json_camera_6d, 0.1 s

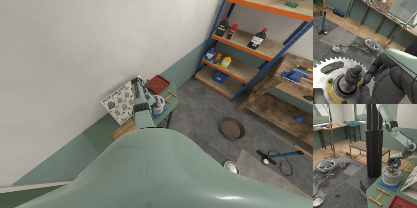R -28 9 995, 14 48 87, 63 63 -45, 0, tips 22 42 129, 24 69 131, 8 53 76, -13 51 68. Base. Head -3 58. Camera 992, 0 -53 -85
{"arm": {"position": [-0.028, 0.009, 0.995], "rotation": [0.761, -0.612, 0.215, 0.633, 0.628, -0.453], "gripper": 0.000, "thumb": [0.022, 0.042, 0.129], "index": [0.024, 0.069, 0.131], "middle": [0.008, 0.053, 0.076], "ring": [-0.013, 0.051, 0.068]}, "base": [0.000, 0.000, 0.000], "head": [-0.055, 1.013]}

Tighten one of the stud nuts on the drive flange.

{"arm": {"position": [-0.027, 0.007, 0.994], "rotation": [0.665, -0.697, 0.268, 0.734, 0.546, -0.402], "gripper": 0.001, "thumb": [0.022, 0.041, 0.129], "index": [0.024, 0.070, 0.131], "middle": [0.008, 0.053, 0.077], "ring": [-0.014, 0.051, 0.068]}, "base": [0.000, 0.000, 0.000], "head": [-0.054, 1.013]}
